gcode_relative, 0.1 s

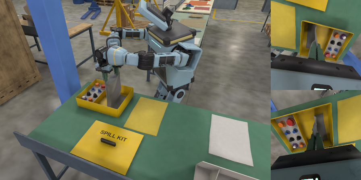R 438 -18 263, -1 0 -100, -74 67 1, 5. L 549 105 305, 0 -1 -100, 74 -67 0, 3. Base. Camera 700 1193 996, -26 -76 -59, -94 34 -1

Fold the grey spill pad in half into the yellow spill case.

T1 G91 G1 X5.7 Y-5.1 Z-8.1 A0.0 B0.0 C0.0 S3.7
T2 G91 G1 X5.1 Y-5.2 Z-8.0 A0.0 B0.0 C0.0 S0.0
